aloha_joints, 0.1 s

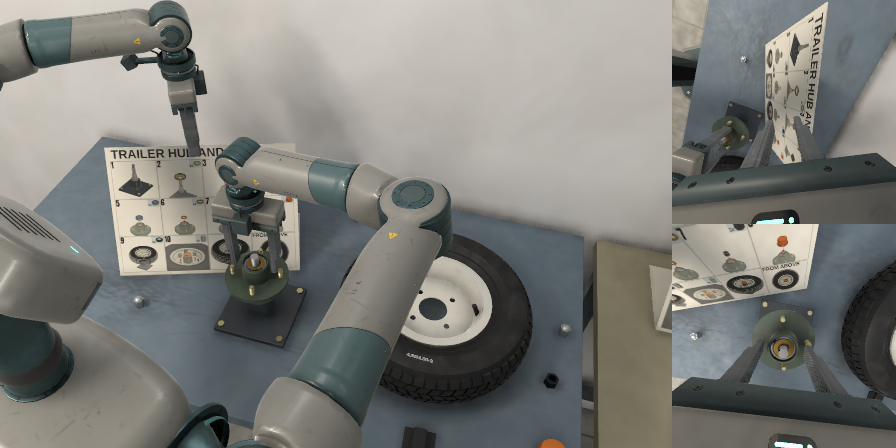R joints 94 2 -100 93 -87 80 -104, 535 110 172, 0 0 -100, 25 -97 0, 74. L joints 112 46 -106 92 -75 90 -3, 637 318 322, -1 0 -100, 73 68 0, 37. Torso joints 747. Base. Camera -66 -404 1086, 61 33 -72, 49 -87 1
[1.960, 0.806, -1.847, 1.611, -1.304, 1.574, -0.057, 0.29, 1.642, 0.038, -1.737, 1.623, -1.511, 1.404, -1.818, 0.58, 0.747, 0.000, 0.000, 0.000]

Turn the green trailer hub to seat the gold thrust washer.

[1.960, 0.806, -1.847, 1.612, -1.304, 1.574, -0.057, 0.29, 1.636, 0.037, -1.742, 1.623, -1.517, 1.400, -1.816, 0.58, 0.747, 0.000, 0.000, 0.000]
